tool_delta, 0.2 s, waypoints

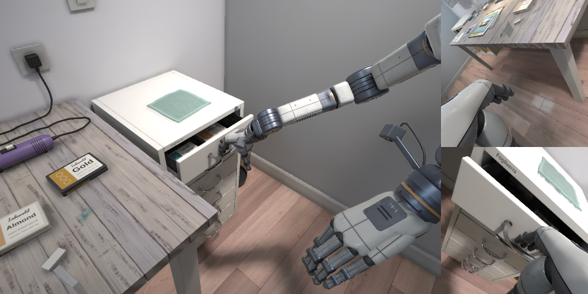R 49 594 659, 1 100 1, -74 0 68, 96, tips 15 -12 123, 21 106 124, 4 106 125, -13 107 122, -28 104 102. L 199 404 218, 0 100 0, 97 0 23, 96, tips 15 12 123, 21 -106 124, 4 -106 125, -13 -107 122, -28 -104 102. Camera 640, 0 63 77, 100 0 0

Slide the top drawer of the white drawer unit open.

R500493516500500500500 L500500500
